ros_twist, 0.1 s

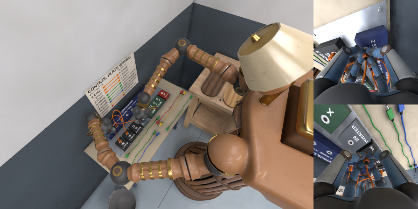R 633 107 129, 14 16 -98, -5 99 15, 9, tips 0 -14 178, 15 0 178, 0 14 178, -13 0 178. L 802 286 77, -7 -15 -99, 92 37 -12, 9, tips 0 15 177, 14 -1 178, 0 -14 177, -14 0 177. Base. Camera 230 510 1221, 28 -46 -84, -86 -50 -1

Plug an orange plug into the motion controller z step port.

right_twist: {linear: {x: 0.000, y: 0.000, z: 0.000}, angular: {x: 0.00, y: 0.00, z: 0.00}}
right_gripper: {position: 0.000}
right_thumb: {thumb_x: 0.000, thumb_y: 0.000, thumb_z: 0.000}
right_index: {index_x: 0.000, index_y: 0.000, index_z: 0.000}
right_middle: {middle_x: 0.000, middle_y: 0.000, middle_z: 0.000}
right_ring: {ring_x: 0.000, ring_y: 0.000, ring_z: 0.000}
left_twist: {linear: {x: 0.001, y: 0.000, z: -0.032}, angular: {x: 0.00, y: 0.00, z: 0.00}}
left_gripper: {position: 0.000}
left_thumb: {thumb_x: 0.000, thumb_y: 0.000, thumb_z: 0.000}
left_index: {index_x: 0.000, index_y: 0.000, index_z: 0.000}
left_middle: {middle_x: 0.000, middle_y: 0.000, middle_z: 0.000}
left_ring: {ring_x: 0.000, ring_y: 0.000, ring_z: 0.000}
cmd_vel: {linear: {x: 0.000, y: 0.000}, angular: {z: 0.00}}
